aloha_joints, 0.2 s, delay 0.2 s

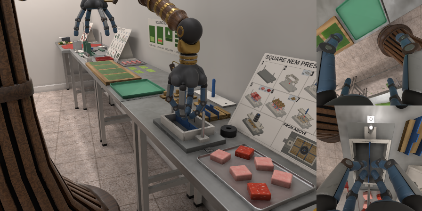R joints -31 59 133 104 -45 -66 -37, 400 -425 76, -1 3 -100, 51 -86 -3, 24, tips 0 -22 179, 22 0 179, 0 21 179, -22 0 179. L joints 80 53 -111 136 50 -103 148, 425 252 325, 0 0 -100, 0 -100 0, 195, tips 0 110 179, 110 0 179, 0 -110 179, -110 0 179. Torso joints 592. Base. Camera -236 -1057 424, 59 73 -34, 77 -63 -2
[1.403, 0.926, -1.936, 2.373, 0.873, -1.806, 2.578, 1.00, 0.000, 0.110, 0.179, 0.110, 0.000, 0.179, 0.000, -0.110, 0.179, -0.110, 0.000, 0.179, -0.550, 1.029, 2.316, 1.822, -0.786, -1.150, -0.642, 0.12, 0.000, -0.022, 0.179, 0.022, 0.000, 0.179, 0.000, 0.021, 0.179, -0.022, 0.000, 0.179, 0.592, 0.000, 0.000, 0.000]

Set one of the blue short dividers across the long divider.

[1.403, 0.926, -1.935, 2.373, 0.875, -1.807, 2.578, 1.00, 0.000, 0.110, 0.179, 0.110, 0.000, 0.179, 0.000, -0.110, 0.179, -0.110, 0.000, 0.179, -0.569, 1.099, 2.276, 1.771, -0.889, -1.093, -0.491, 0.12, 0.000, -0.022, 0.179, 0.021, 0.000, 0.179, 0.000, 0.021, 0.179, -0.022, 0.000, 0.178, 0.591, 0.000, 0.000, 0.000]
